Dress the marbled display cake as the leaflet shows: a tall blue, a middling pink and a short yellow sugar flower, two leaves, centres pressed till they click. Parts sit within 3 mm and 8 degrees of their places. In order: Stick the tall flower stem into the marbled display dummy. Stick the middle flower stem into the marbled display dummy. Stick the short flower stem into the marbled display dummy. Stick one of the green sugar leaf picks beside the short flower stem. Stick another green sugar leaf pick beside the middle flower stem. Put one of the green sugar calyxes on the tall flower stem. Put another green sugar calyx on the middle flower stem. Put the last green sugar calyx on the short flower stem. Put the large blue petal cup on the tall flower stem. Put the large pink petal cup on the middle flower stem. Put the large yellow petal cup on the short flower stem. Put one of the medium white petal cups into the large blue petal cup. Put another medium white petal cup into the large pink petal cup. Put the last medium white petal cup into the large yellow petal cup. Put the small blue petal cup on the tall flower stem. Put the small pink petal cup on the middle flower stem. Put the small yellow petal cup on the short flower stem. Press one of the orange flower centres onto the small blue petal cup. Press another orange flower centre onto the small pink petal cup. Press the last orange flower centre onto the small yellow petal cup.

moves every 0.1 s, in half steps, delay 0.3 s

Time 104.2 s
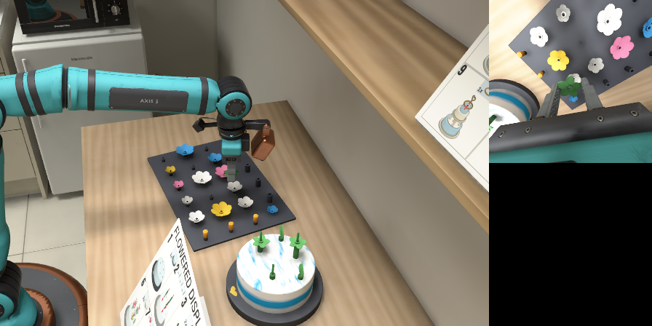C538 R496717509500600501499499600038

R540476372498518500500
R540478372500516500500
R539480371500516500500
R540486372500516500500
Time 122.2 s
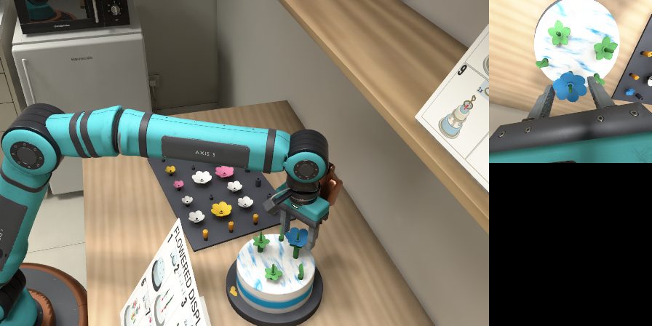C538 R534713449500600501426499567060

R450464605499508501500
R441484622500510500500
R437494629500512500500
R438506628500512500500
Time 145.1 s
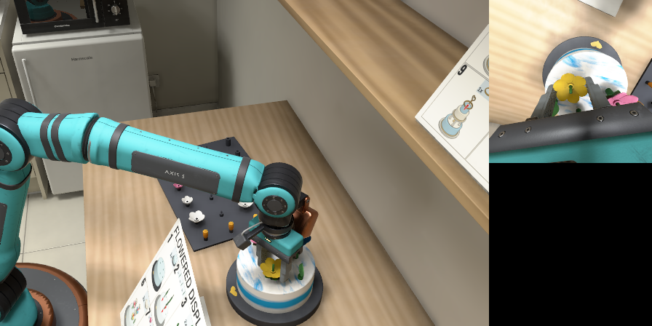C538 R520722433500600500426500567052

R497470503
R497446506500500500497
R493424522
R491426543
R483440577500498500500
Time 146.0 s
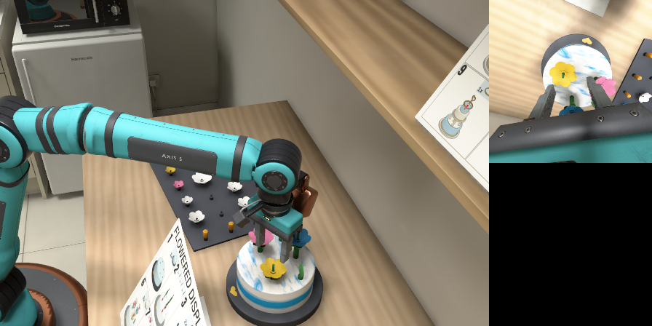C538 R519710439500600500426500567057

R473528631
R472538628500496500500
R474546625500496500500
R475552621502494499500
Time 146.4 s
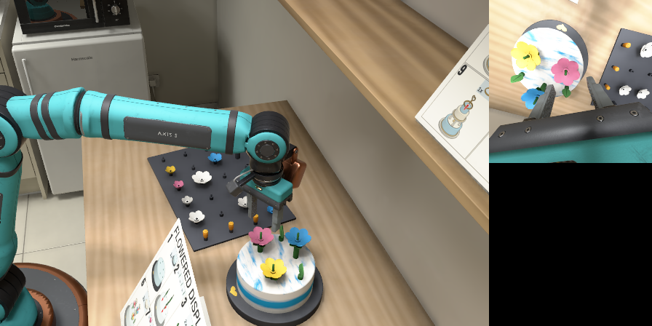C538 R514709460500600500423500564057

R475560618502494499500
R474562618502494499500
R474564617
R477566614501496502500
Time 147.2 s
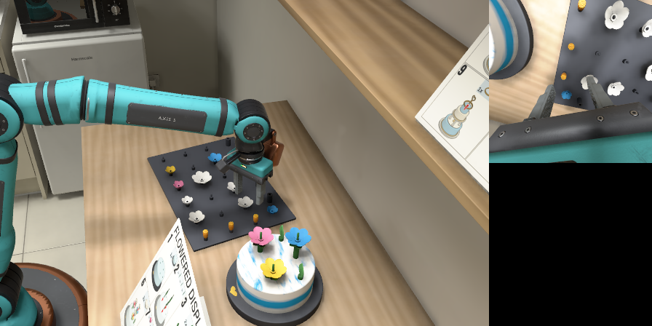C538 R506727501500600499420501560057

hold
R500502503
hold
hold
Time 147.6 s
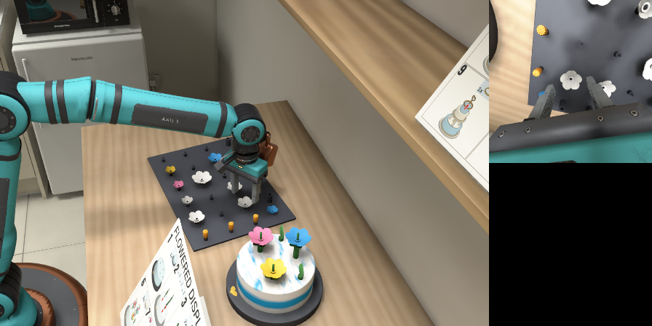C538 R504737512500600500419500559057

hold
hold
R498496497
hold
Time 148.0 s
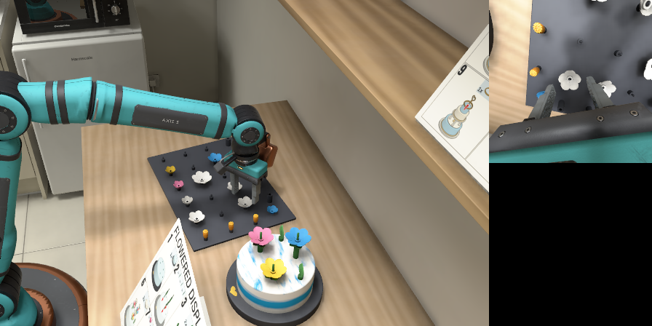C538 R504738513500600500419500559057

hold
R498498497
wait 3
R500508500500496500497
R500518500500492500500
R500526500500492500497
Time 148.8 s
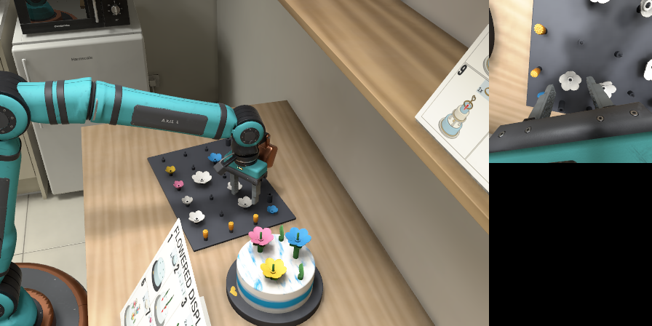C538 R504738512500600500419500559057

R499526498
R497520499
R497514499
R497508499
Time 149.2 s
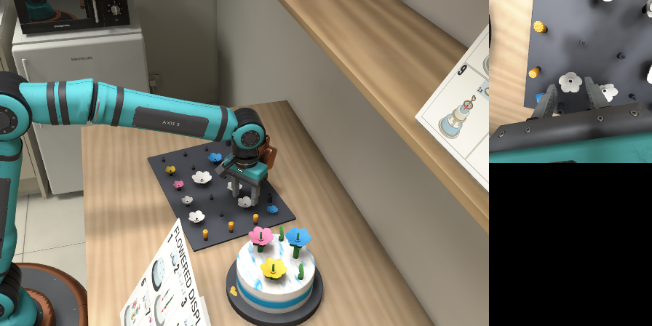C538 R504741512500600500417500556051

hold
R499500498500500500497
hold
R499496498500500500497
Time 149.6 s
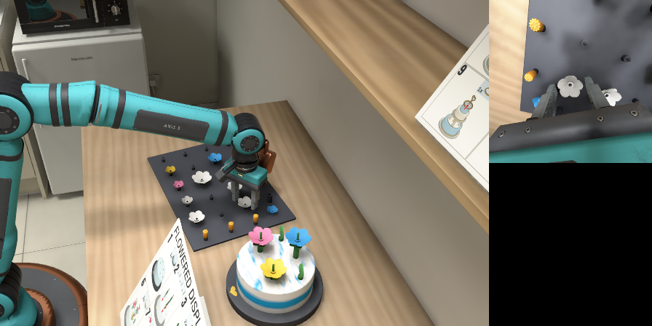C538 R504744512500600500417500556051

hold
R499496498500500500497
hold
R498498501500500500497
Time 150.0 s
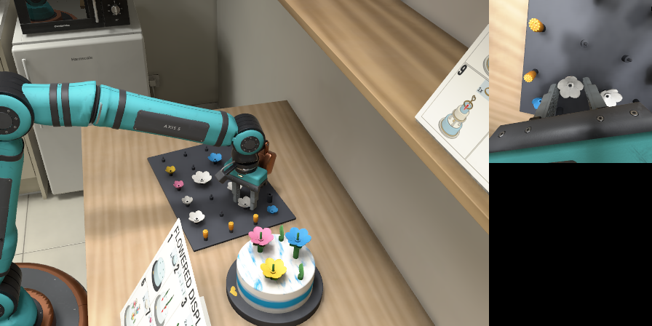C538 R504744512500600500417500556045

hold
hold
R499498498
hold
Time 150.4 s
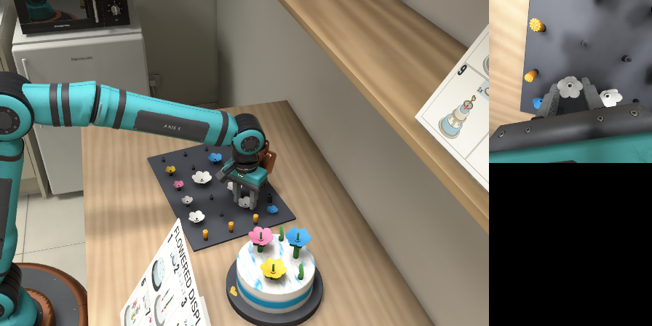C538 R504744512500600500417500556041

hold
R498470497
R500440493
R508408476
R519394456
R531394431500502500500
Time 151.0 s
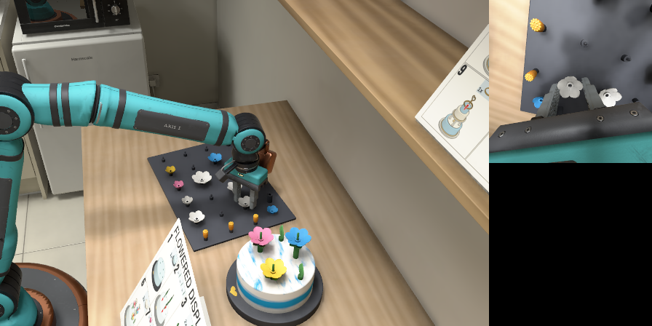C538 R504742512500600500417500556041

R537400415
R540406406500502500500
R543410403500502500500
R543414400
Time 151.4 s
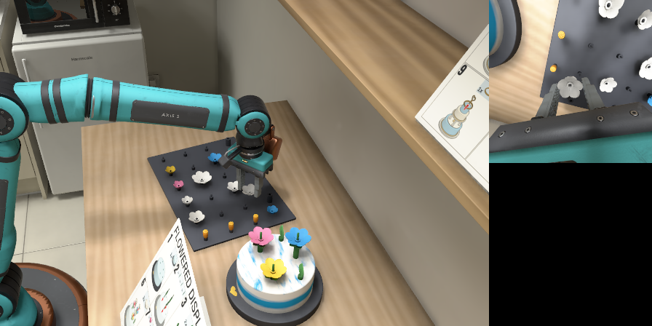C538 R507728506500600500417500556041

R545418399500502500500
R547426395
R549432391
R551448384497502500500
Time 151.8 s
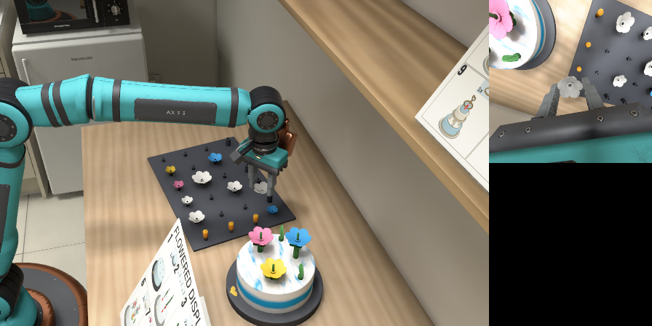C538 R515711489500600501418500557041

R553464380
R553484380
R551500385500502500500
R541516409
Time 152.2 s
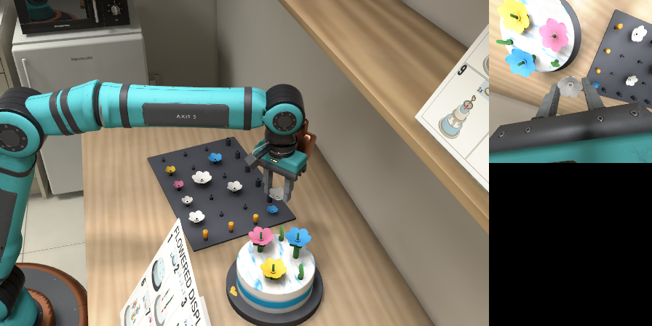C538 R524700470500600501418500558041

R526526437
R512522469
R503510488
hold
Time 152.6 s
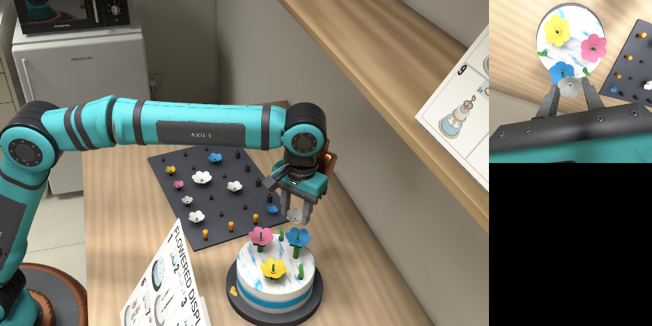C538 R532701452500600501419499558041

R498498501
hold
hold
hold
hold
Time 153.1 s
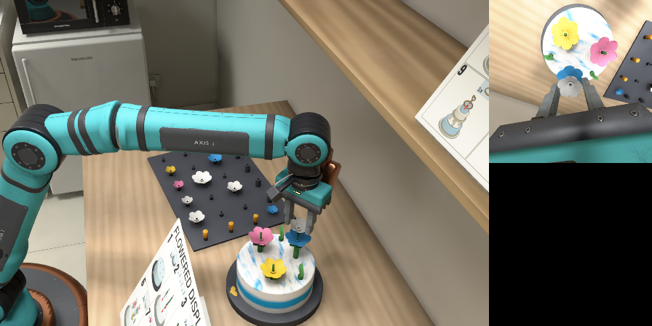C538 R533703449500600500419500559041

R498498504
hold
hold
R497496502
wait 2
R498502501496498491500
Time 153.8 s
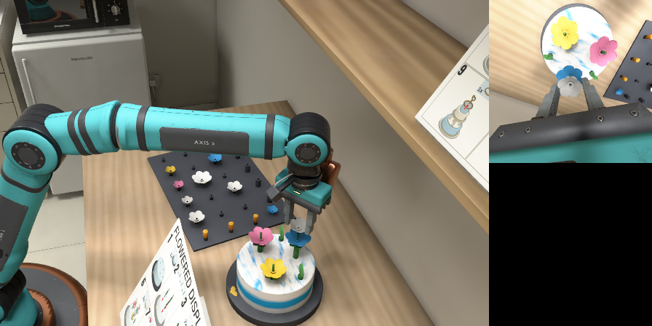C538 R533703449500600500419500559041

R498508501493496483500
R497516502
R496522501496496491500
R500526500
R500522500
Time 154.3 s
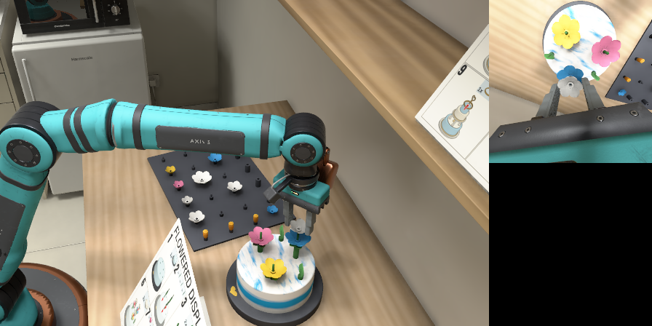C538 R533704449505600498418505557041

R498512501
R497504502500500500508
hold
hold
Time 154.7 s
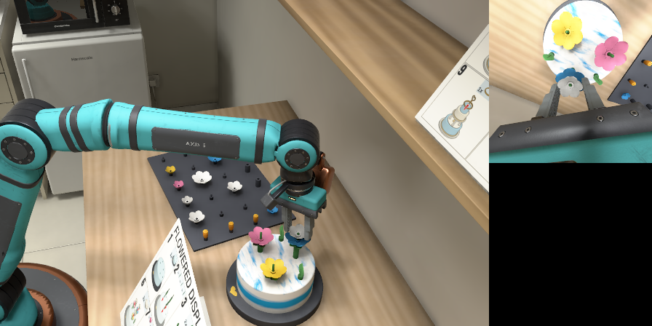C538 R534709449508600497418508556041

hold
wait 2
R496472501
R492446506500500500508
R472430519501502502500
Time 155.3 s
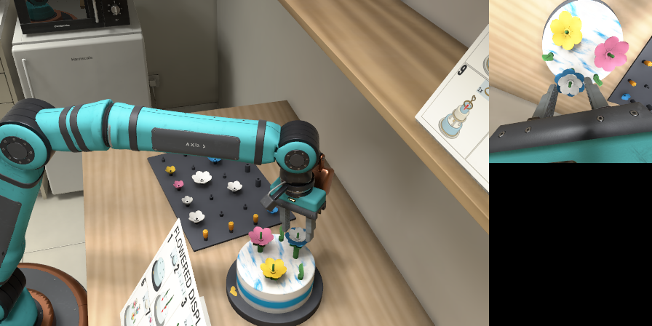C538 R533709449508600497418508556049

R451432538
R424452559
R405472573499500503500
R393496581501500504500
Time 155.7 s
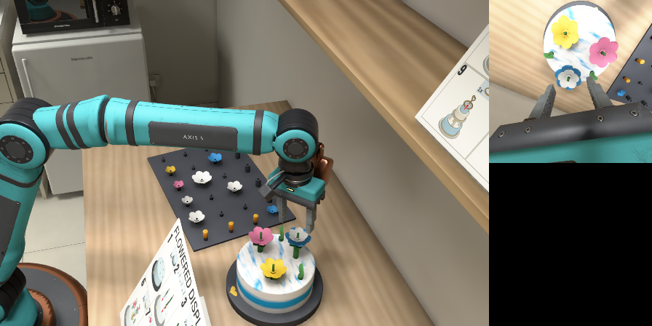C538 R531701451507600497418507557057

R392514583
R395534580502502503500
R398548578502502503500
R403562575502502503500
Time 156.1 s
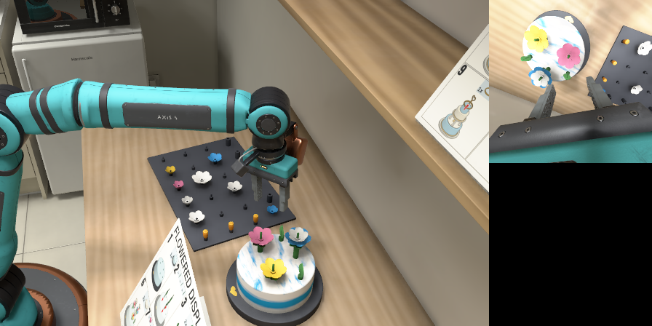C538 R516697463506600497418506557057

R406572571502502503500
R409578569502500503500
R411580565502500503500
R413582567502500503500
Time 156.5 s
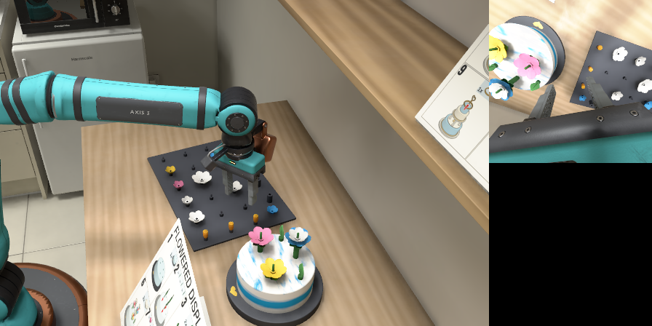C538 R500706476504600498418504558057

R414582566503502505500
R416584565
R423584558
R440576543
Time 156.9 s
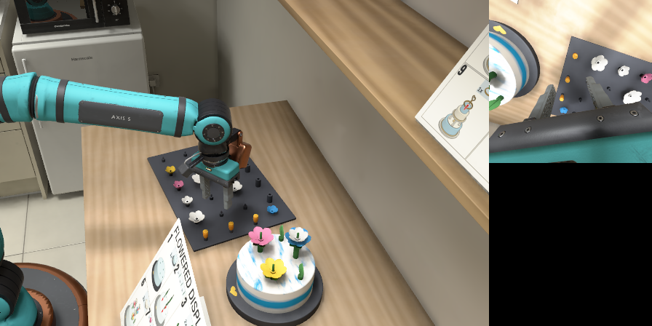C538 R485720487502600499419502558057

R459562529501500502500
R479538515
R490518507
hold
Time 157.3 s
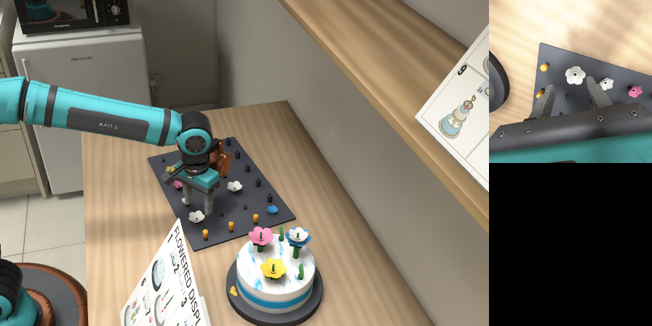C538 R473734496501600500419501559057

hold
hold
hold
hold
R500498497
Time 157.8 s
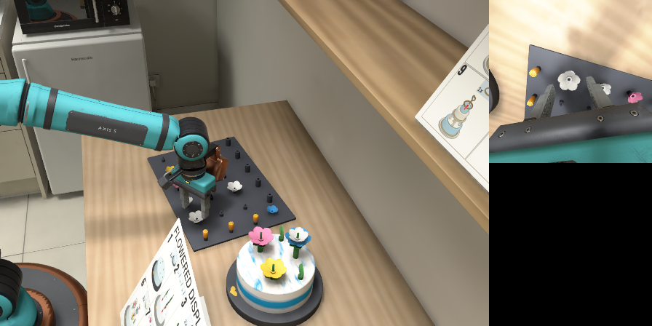C538 R471738498500600500419500559057

hold
hold
R499498498
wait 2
R497508500500504500497
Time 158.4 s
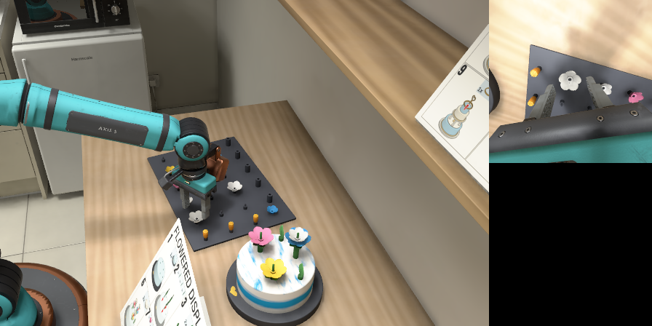C538 R472738497500600500419500559057

R499518498500506500500
R499524498
R500524500500502500497
R497520500
R497516500
hold
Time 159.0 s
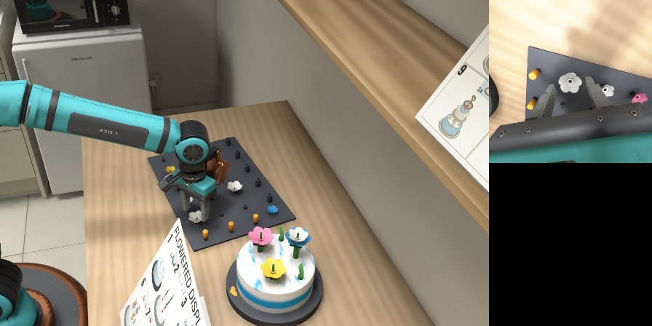C538 R472741497500600500420500561054

hold
hold
R498498501500500500497
hold
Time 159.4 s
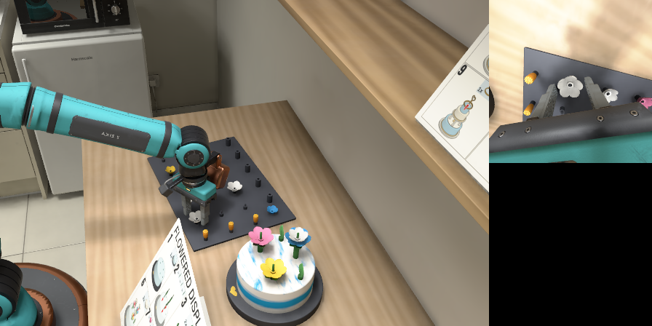C538 R472744497500600500421500561051

R498498501500500500497
hold
R499498498502500499497
hold
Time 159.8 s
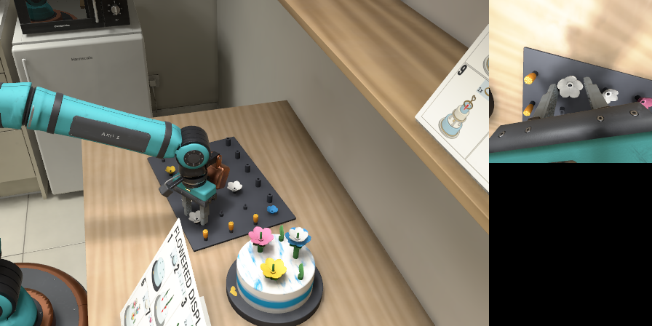C538 R472744497500600500420500561048

R499498498500500500497
hold
hold
hold
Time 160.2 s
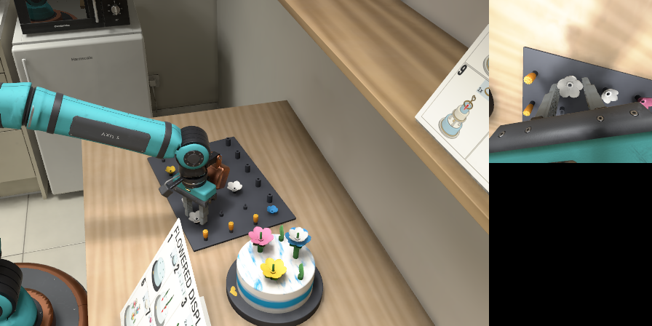C538 R472744497500600500421500561042

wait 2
R499470498
R502442496
R515414481
R532404463
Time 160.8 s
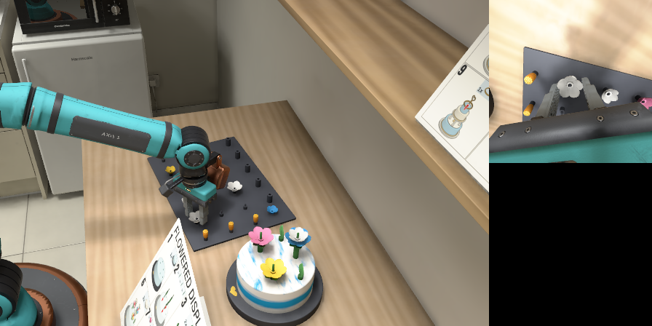C538 R472744497500600500420500561041

R554408442
R569418425
R579430415500498500500
R582438410
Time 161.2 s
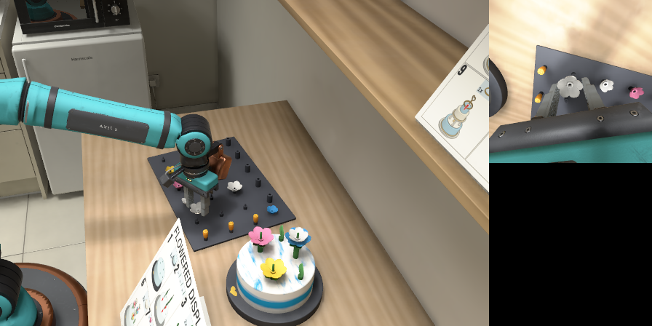C538 R474733495500600500420500561041

R584440409499498498500
R582440409499498498500
R582440409
R582442409
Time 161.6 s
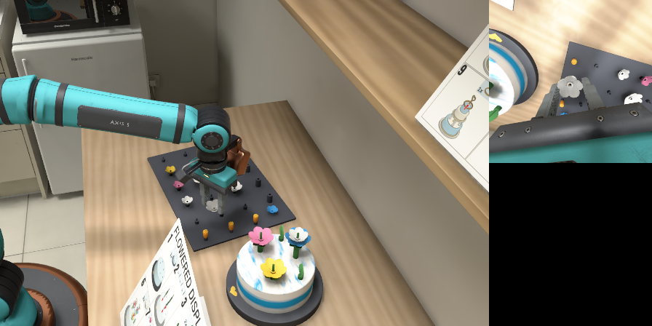C538 R486720482500600501420499560041

R581450411
R575460417499498498500
R560482436
R540502456
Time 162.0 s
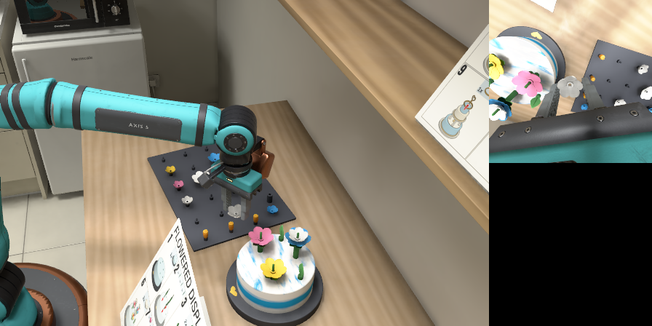C538 R501710467500600501420500559041

R519510479
hold
hold
hold
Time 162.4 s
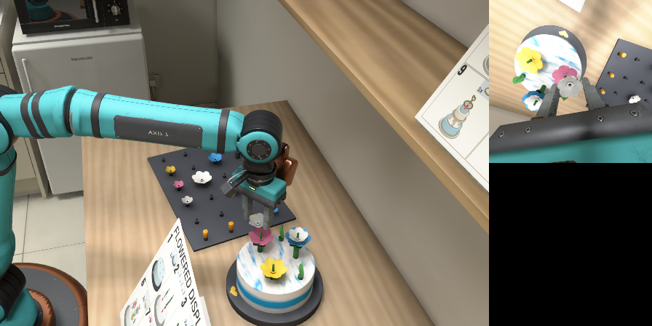C538 R512706455500600501419500559041

hold
R498498501
hold
R498498504
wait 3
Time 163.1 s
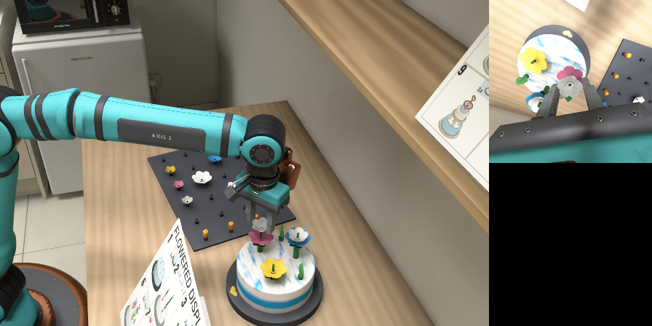C538 R513708453501600500419500559041

hold
R499502498
R499510498
R499520498
R498528501
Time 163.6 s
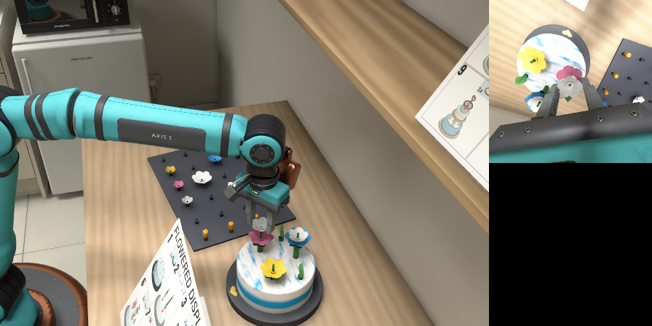C538 R513708454501600500419500559041

R498528501
R498524501
R498514501
R498506501500500500508
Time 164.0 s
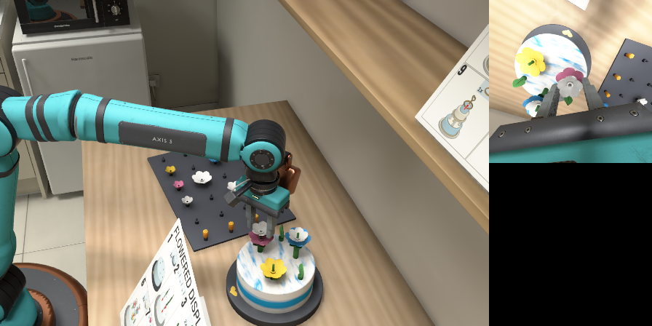C538 R513711453501600500419500559041

hold
hold
hold
hold
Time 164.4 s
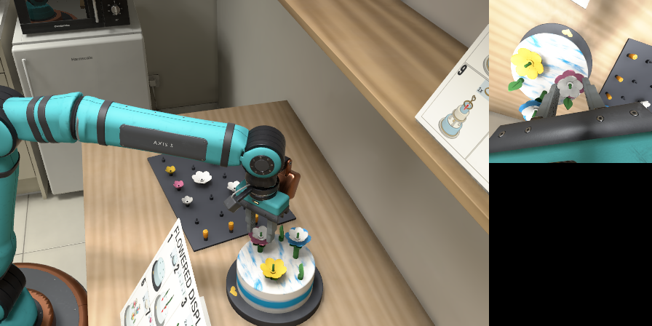C538 R513714453501600500419500559049

hold
R497472502
R496448508500500500508
R491430529
R485432555
R479450587500502500500
R474470610500504500500
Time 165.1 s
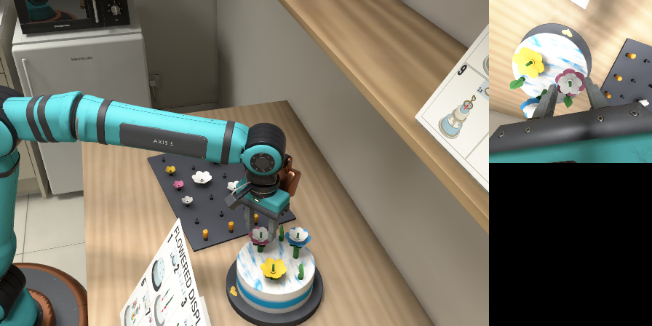C538 R513711454500600500419500559049

R470494626500506500500
R471512629500506500500
R471528627
R471538623500504500500
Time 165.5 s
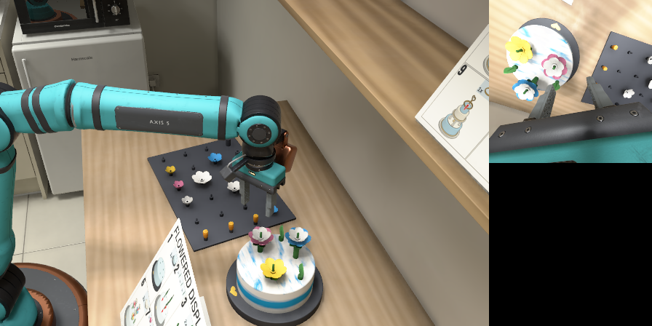C538 R510702466501600500420500559057

R471552619501506502500
R472560613
R473568611503506500500
R475570608502504499500
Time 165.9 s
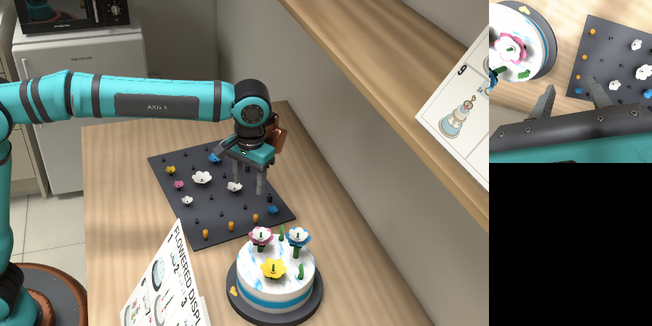C538 R506706487500600500421501562057

R474572607502506499500
R474572606
R476576602500504500500
R478576593500504500500
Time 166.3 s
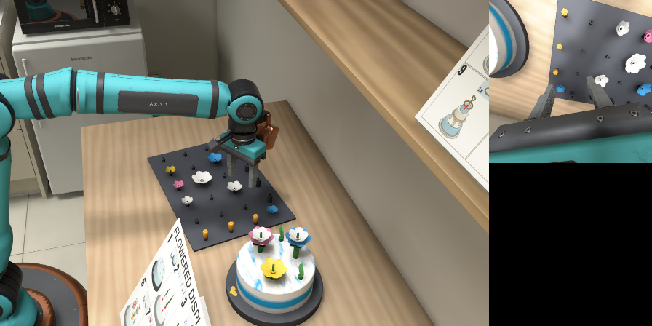C538 R502715504500600500423500564057

R482570571
R487556546
R493534522
hold
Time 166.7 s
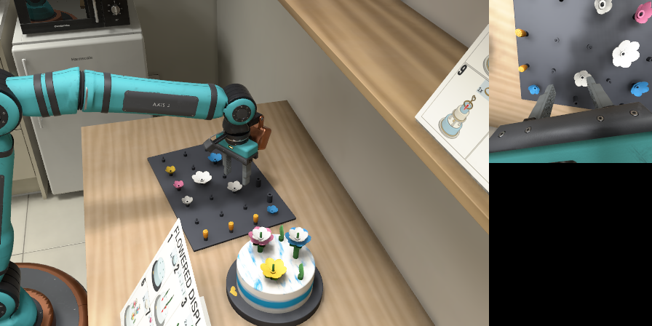C538 R498730523500600499425501566057

hold
hold
hold
hold
